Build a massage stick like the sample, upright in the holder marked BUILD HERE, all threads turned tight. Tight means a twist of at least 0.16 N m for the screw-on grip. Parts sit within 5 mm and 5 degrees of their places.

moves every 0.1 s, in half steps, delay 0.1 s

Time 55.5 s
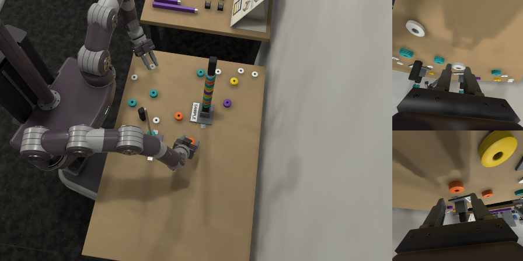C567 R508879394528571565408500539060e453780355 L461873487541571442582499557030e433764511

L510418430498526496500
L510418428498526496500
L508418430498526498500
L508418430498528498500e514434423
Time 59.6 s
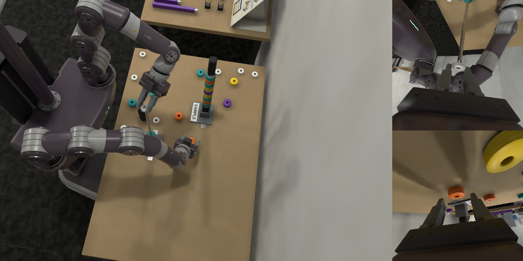C567 R509884397527571565408500539060e454785357 L462790390459571442582500442030e429713437

R500516502 L496504500
R498508500 L496502498
hold
hold
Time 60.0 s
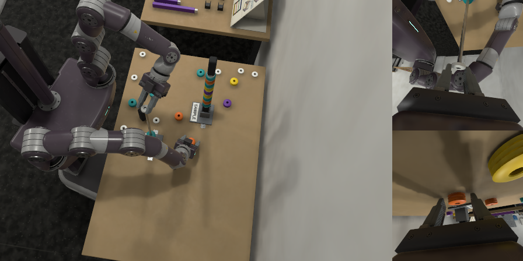C567 R509888398528571565408500539060e454790358 L462791390459571442582500442030e429713437

R498498498500500500468 L498498500
hold
hold
hold
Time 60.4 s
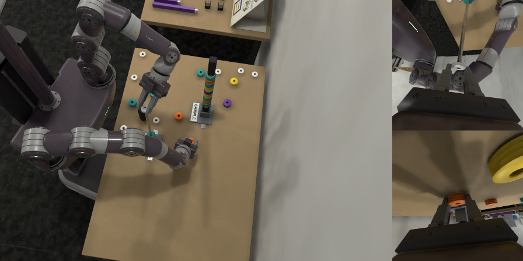C567 R509888398527571565408500539037e454790358 L462791390459571442582500442030e430713437

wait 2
L496512500
L496530500
L498554500
L498574500
